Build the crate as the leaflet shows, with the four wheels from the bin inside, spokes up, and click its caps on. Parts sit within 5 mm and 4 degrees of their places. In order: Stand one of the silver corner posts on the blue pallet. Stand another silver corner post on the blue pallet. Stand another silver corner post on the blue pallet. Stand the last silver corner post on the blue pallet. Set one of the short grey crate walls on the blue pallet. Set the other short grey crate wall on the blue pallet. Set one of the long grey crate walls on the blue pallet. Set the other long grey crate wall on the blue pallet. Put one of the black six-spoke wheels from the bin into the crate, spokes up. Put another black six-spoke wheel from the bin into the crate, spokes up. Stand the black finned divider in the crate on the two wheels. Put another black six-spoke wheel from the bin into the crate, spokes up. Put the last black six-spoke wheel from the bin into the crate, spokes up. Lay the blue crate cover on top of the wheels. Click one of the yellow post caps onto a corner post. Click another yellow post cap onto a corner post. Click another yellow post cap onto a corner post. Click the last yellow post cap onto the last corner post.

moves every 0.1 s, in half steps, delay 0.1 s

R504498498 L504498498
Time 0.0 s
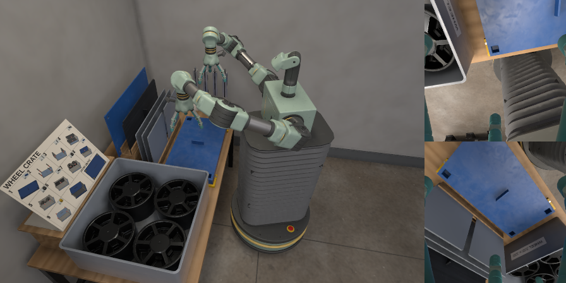C543 R494694597500600500512500401142t500418647i571541647m429541647e525669649 L463708512500600500488500599142t500582647i571459647m429459647e508655458

R504494498 L504494498
R504484498e497488499 L504484498e498490505
R503468497e497472497 L503468497e497474503
R503450497e497454497 L503452497e497458503
R503438497e498442496 L503438497e498448505
R504432498e498438496 L504434498e499444507
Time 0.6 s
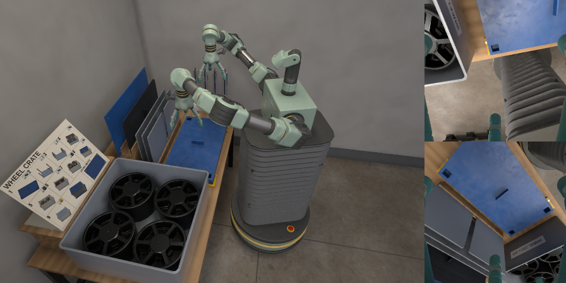C543 R494689597500600500512500401142t500418647i571541647m429541647e525662649 L463703512500600500488500599142t500582647i571459647m429459647e508649458

R502434499e498438496 L502434499e500442509
R502438499e497444499 L502440499e499444507
R502440499e497444499 L502440499e498446505
R501442497e497444499 L504442498e497448503
R503440497e497444499 L504442498e497446503
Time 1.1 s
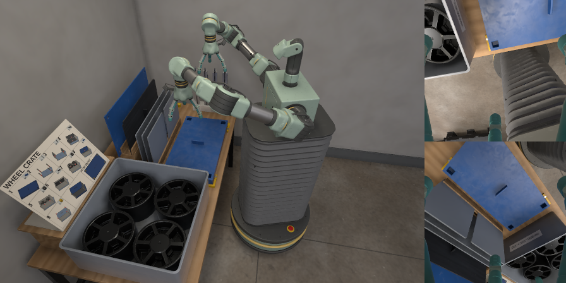C543 R494676597500600500512500401142t500418647i571541647m429541647e525650649 L463690512500600500488500599142t500582647i571459647m429459647e509636459

R503440497e497444499 L503442497e497446503
R504440498e497444499 L503440497e497446503
R504440498e497444499 L504440498e497446503
R504444498e497446499 L504444498e497448503
R504452498e496454500 L504454498e495452502
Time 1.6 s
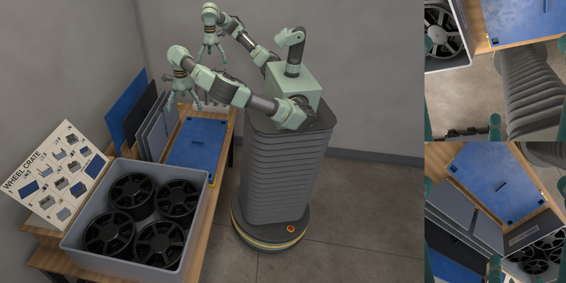C543 R494664597500600500512500401142t500418647i571541647m429541647e525638649 L463678512500600500488500599142t500582647i571459647m429459647e509624458

R504466498e496468500 L503468497e495466502
L503482497
hold
hold
hold
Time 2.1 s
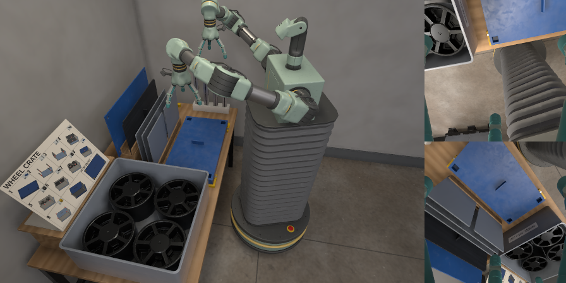C543 R494659597500600500512500401142t500418647i571541647m429541647e525634649 L463673512500600500488500599142t500582647i571459647m429459647e508620458

hold
hold
R503496497
B502502493
B507506479
B512511462
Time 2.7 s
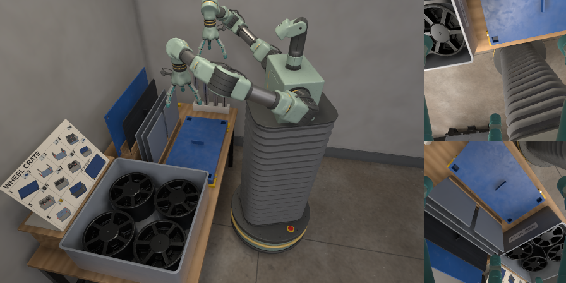C543 R494659598500600500510500401142t500418647i571541647m429541647e527634649 L462673513500600500490500599142t500582647i571459647m429459647e506620459

B517515448
B521518437
B523520431
B523520430
B521519435
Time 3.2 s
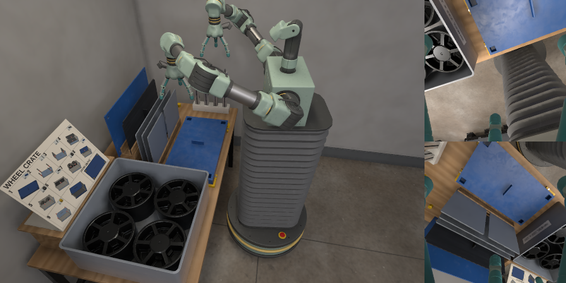C543 R500659606500600500492500400142t500418647i571541647m429541647e541634651 L453673528500600500508500600142t500582647i571459647m429459647e488620467

B518516444
B514512457
B509507474
hold
hold
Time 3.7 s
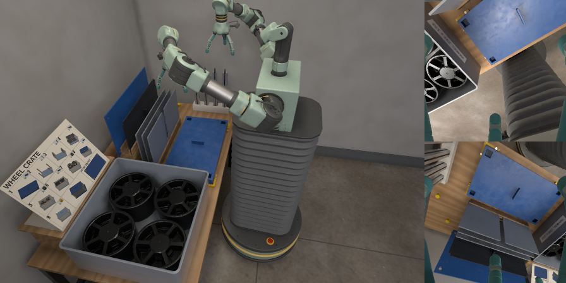C543 R509659613500600500474500403142t500418647i571541647m429541647e558634650 L448673546500600500526500597142t500582647i571459647m429459647e471619479

hold
hold
hold
hold
hold
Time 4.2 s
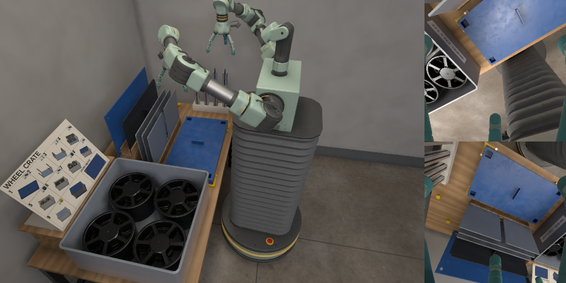C543 R509659613500600500474500403142t500418647i571541647m429541647e557634650 L449673546500600500526500597142t500582647i571459647m429459647e471620479

hold
hold
R504502505500492500500t500502500i498499500m502499500 L495510478500506500500t500497500i498501500m502501500
R505510511502482499500t500511500i491495500m509495500e514498502 L486526458500512500500t500489500i490506500m510506500
R505518520503468501500t500512500i490494500m510494500e527498506 L469546431500518500500t500488500i490506500m510506500
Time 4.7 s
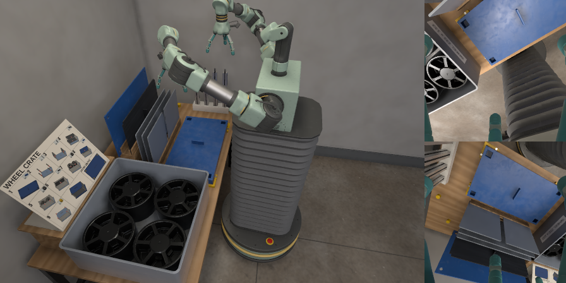C543 R509659614500600500476500403142t500420647i569540647m431540647e558634650 L448674544500600500527500596142t500580647i569460647m431460647e470621476

R505524526504460500500t500510500i491495500m509495500e534498507 L462558414500524500500t500490500i490505500m510505500
R507526530504454500500t500507499i491495499m509495499 L456564401500528500500t500493500i491505500m509505500
R510528533504452500500t500506500i491495500m509495500 L459570398500530500500t500495500i490506500m510506500
R511528535504452500500t500505500i491494500m509495500 L456570397500530500500t500495500i491506500m509506500
R510528537504452500500t500506500i490494500m510494500 L456572397500530500500t500494500i491506500m509506500
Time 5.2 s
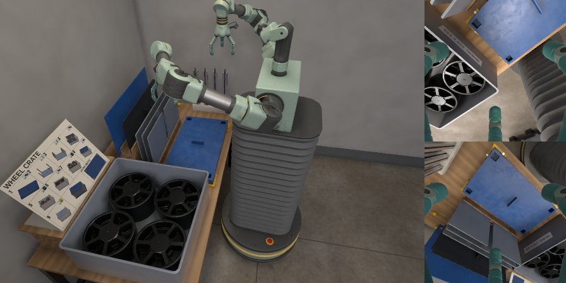C543 R510665620500600502506502400110t500435647i553531647m446531647e565635652 L440686527500600500544500590108t500565647i553469647m447469647e465628459

R509528535504452500500t500507500i490494500m510494500 L455572395500530500500t500493500i490506500m510506500
R509530535504452500500t500508500i490494500m510494500 L455572395500530500500t500492500i490505500m510505500
R508530533505452502500t500508500i490494500m510494500 L454572396500530500500t500492500i490505500m510505500
R509528535504452500500t500508500i490494500m510494500 L455570395500530500500t500491500i490506500m510506500
R509528535504452500500t500508500i489494500m510494500 L455570395500530500500t500492500i490506500m510506500
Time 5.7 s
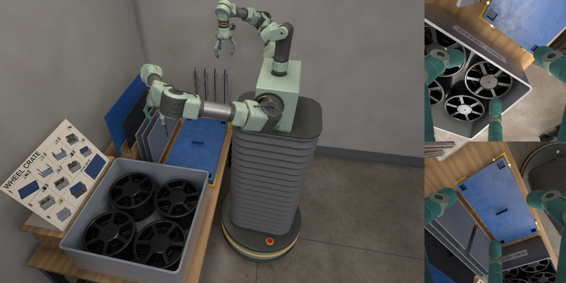C543 R511672628498600505540505408080t500446647i539522647m461522647e572639654 L430702506500600500562500578079t500554647i539477647m461477647e464637443

R509528535504450500500t500509500i490495500m510494500 L455570395501530502500t500491500i489506500m511506500
R509528535504450500500t500512500i495497500m505497500 L454572396501530502500t500488500i489506500m511506500
R509528535504450500500t500512500i497498500m504498500 L455572395501530502500t500488500i489506500m511506500
R509528535504452500500m501499500 L454572396500530500500t500487500i495503500m505503500
R509530535505452502500t500507498i488493496m512493496 L454570398500530500500t500487499i495503499m505503499
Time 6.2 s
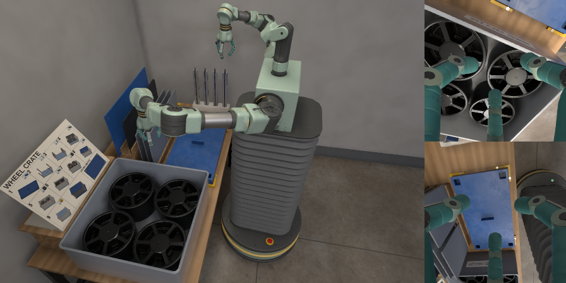C543 R513678636497600507569507428054t500463647i529516647m471516647e577644655 L420717484500600500578500563044t500537647i523486647m477486647e466646430

R509530535505452502500t500503500i499500500m501500500 L456568401500528500500t500493499i498501499m502501499
R509530535504452500500t500508498i492496497m508496497 L460564406500526500500t500493497i487508495m513508495
R509528535504452500500t500501501i505503502m495503502 L468552422501522502500t500497500i499501500m501501500
R509528535504452500500i504502501m496502501 L476540441499518503500t500497501
R509528535504452500500 L486522464
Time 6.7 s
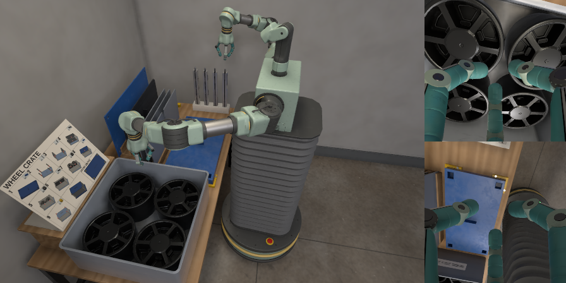C543 R514685643494599508590509457042t500469646i524514646m476514646e583649656 L411731466500600501588499547025t500525646i516491645m484491645e467654425

R510530537504452500500 Lt500494498i493504497m507504497
R510530537504452500500 Lt500499500i501499500m499499500
R510528537504450500500 L502496499500500500500i502499501m498499501
R510528537504450500500
R510528537504452500500
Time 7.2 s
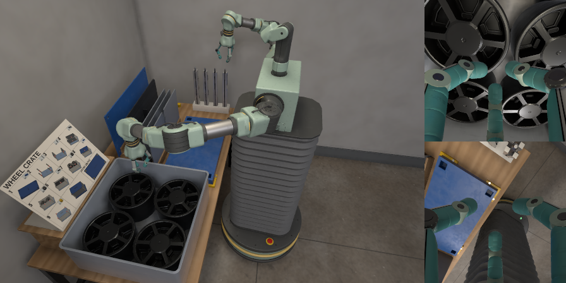C543 R515691651491599508599510491048t500468647i527516646m473516646e588654656 L410733463500600500590500544027t500523646i519489646m481489646e467655424

R509528535504452500500
R511528535504452500500
R509528535505452502500
R510528537505452502500
R509530535504452500500
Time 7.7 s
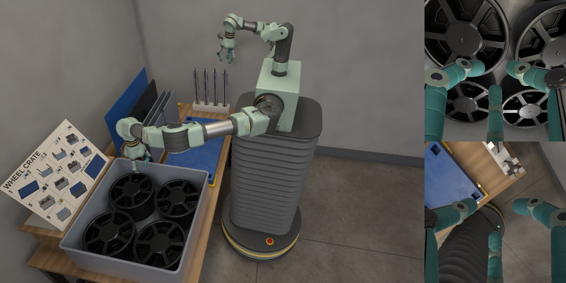C543 R517697659488599507597510522048t500468647i527516646m473516646e592658656 L410733463500600500590500544029t500523646i520489647m480489647e467655424

R509530535504450500500
R509528535504450500500
R509528535504452500500
R509526535504454500500
R508526533504456500500
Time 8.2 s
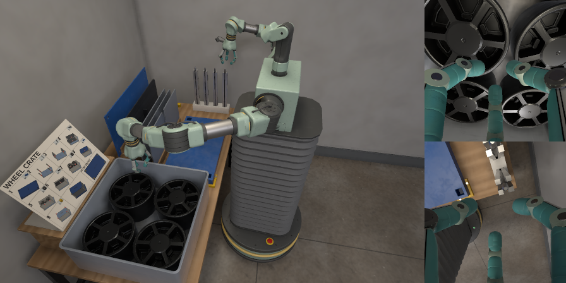C543 R518705667486599505581509557048t500468647i527516646m473516646e595662656 L410733463500600500590500544029t500523646i520489647m480489647e467655424

R508520527503462501500
R506514519503472501500
R505506511503484501500
R503502503
hold
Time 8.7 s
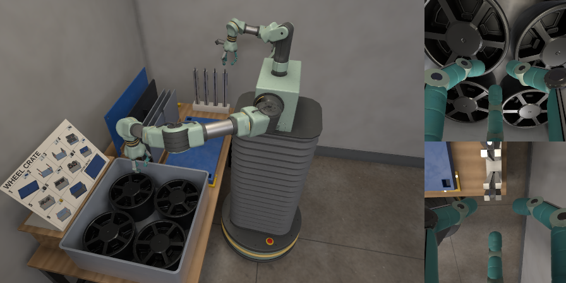C543 R519709672485599503567508574048t500468647i527516646m473516646e597663655 L410733463500600500590500544029t500523646i520489647m480489647e467655424

hold
R501496497500500500500
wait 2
R503496497 L503498497
R504494494 L505496496
R504492494
hold
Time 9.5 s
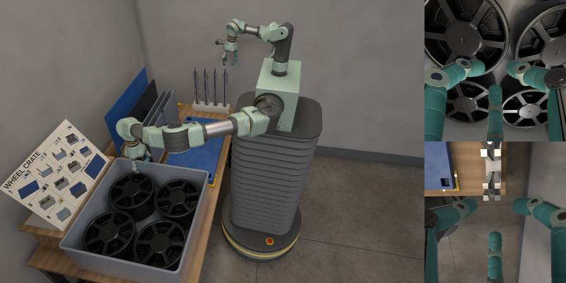C543 R519709672485599503566508574048t500468647i527516646m473516646e597663655 L410733463500600500590500544029t500523646i520489647m480489647e467655424

hold
hold
R501516497
R500540496
R501570493
R501588493
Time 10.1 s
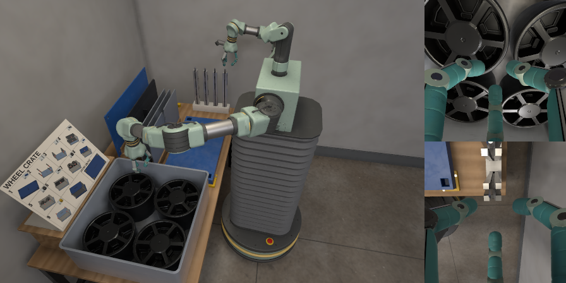C543 R519712672485599503566508574048t500468647i527516646m473516646e597663655 L410733462500600500590500544029t500523646i520489647m480489647e467655424

R501596493
R503594492
R503576492
R502556495
R501532497
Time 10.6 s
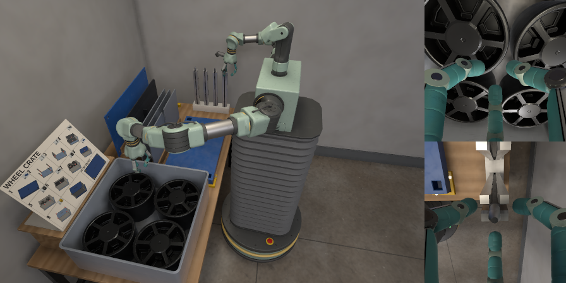C543 R519731671485599503566508574048t500468647i527516646m473516646e597665655 L410733463500600500590500544029t500523646i520489647m480489647e467655424

R501514497
hold
hold
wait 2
Rt500505500i496498500m504498500
hold
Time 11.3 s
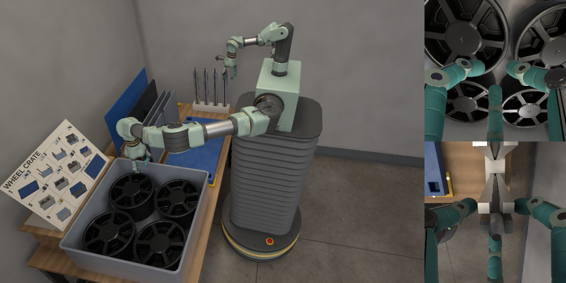C543 R519735671485599503566508574048t500468647i527516646m473516646e597665655 L410733462500600500590500544029t500523646i520489647m480489647e467655424

Rt500505500i496498500m504498500
Rt500505500i496498500m504498500
Rt500505500i496498500m504498500
Rt500505500i496498500m504498500
Rt500500499i501500500m504497500
